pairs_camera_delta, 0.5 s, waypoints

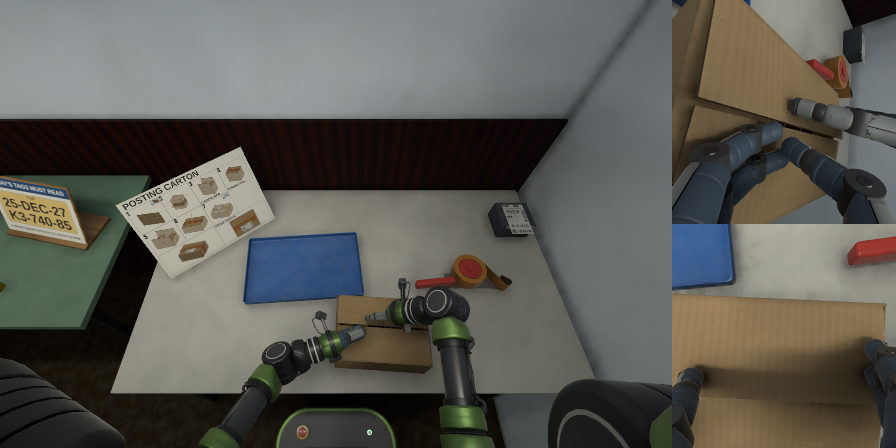R 169 260 901, 0 34 94, 100 -7 3, 126, tips 0 -77 145, 12 74 147, -12 75 146. L 67 296 876, 69 -1 73, 65 -45 -62, 0, tips 0 7 144, 12 -10 149, -12 -3 145. Base. Head 0 55. Camera 1019, 0 -57 -82

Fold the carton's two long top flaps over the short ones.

R: position x=-1 y=-45 z=-56 rotation rx=-0.2 ry=+0.1 rz=-0.8 thumb thumb_x=+0 thumb_y=+4 thumb_z=+2 index index_x=+0 index_y=+0 index_z=+0 middle middle_x=+0 middle_y=-1 middle_z=+0 | L: position x=+4 y=-11 z=-66 rotation rx=+0.4 ry=+0.3 rz=-0.4 thumb thumb_x=+0 thumb_y=-4 thumb_z=-2 index index_x=+0 index_y=+10 index_z=-4 middle middle_x=+0 middle_y=+1 middle_z=+0 | base forward=+0 left=+0 turn_left=+0.0 | head pan=+0.1 tilt=+0.0
